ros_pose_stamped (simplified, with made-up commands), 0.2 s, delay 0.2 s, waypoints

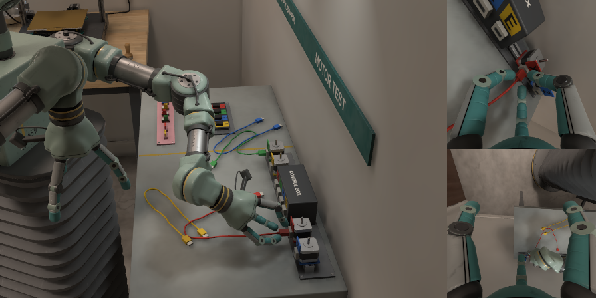R 381 -245 296, 0 0 -100, 0 100 0, 142, tips 0 -82 147, 71 41 147, -71 41 147. L 689 37 55, 72 35 -60, 54 26 80, 26, tips 0 21 146, 19 -10 146, -19 -10 146. Base. Camera 925 -912 914, -30 78 -55, 93 36 -1
right_pose: {position: {x: 0.3812, y: -0.2450, z: 0.2959}, orientation: {x: 0.000, y: -1.000, z: -0.001, w: 0.001}}
right_gripper: {position: 0.1421}
right_thumb: {thumb_x: 0.0000, thumb_y: -0.0818, thumb_z: 0.1467}
right_index: {index_x: 0.0707, index_y: 0.0408, index_z: 0.1467}
right_middle: {middle_x: -0.0707, middle_y: 0.0408, middle_z: 0.1467}
left_pose: {position: {x: 0.6892, y: 0.0368, z: 0.0549}, orientation: {x: 0.475, y: 0.758, z: 0.378, w: 0.238}}
left_gripper: {position: 0.0263}
left_thumb: {thumb_x: 0.0000, thumb_y: 0.0209, thumb_z: 0.1463}
left_index: {index_x: 0.0187, index_y: -0.0104, index_z: 0.1462}
left_middle: {middle_x: -0.0186, middle_y: -0.0100, middle_z: 0.1464}
base: {forward: 0.0000, left: 0.0000, turn_left: 0.000}

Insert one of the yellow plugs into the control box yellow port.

right_pose: {position: {x: 0.3812, y: -0.2448, z: 0.2959}, orientation: {x: 0.000, y: -1.000, z: 0.000, w: 0.001}}
left_pose: {position: {x: 0.6530, y: 0.0237, z: 0.1035}, orientation: {x: 0.476, y: 0.759, z: 0.378, w: 0.235}}
left_gripper: {position: 0.0268}
left_thumb: {thumb_x: 0.0000, thumb_y: 0.0206, thumb_z: 0.1464}
left_index: {index_x: 0.0193, index_y: -0.0107, index_z: 0.1464}
left_middle: {middle_x: -0.0192, middle_y: -0.0101, middle_z: 0.1464}
base: {forward: -0.0001, left: 0.0005, turn_left: 0.000}
